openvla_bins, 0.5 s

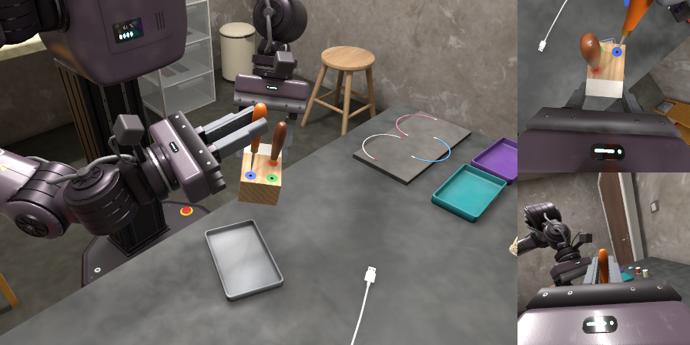R -7 -65 534, 85 -47 23, 51 65 -57, 16. L 5 -31 668, -13 96 25, -99 -12 -6, 60. Camera 551, 0 -79 -61

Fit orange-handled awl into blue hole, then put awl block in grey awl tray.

127 134 134 128 128 128 0 128 128 128 128 128 128 115
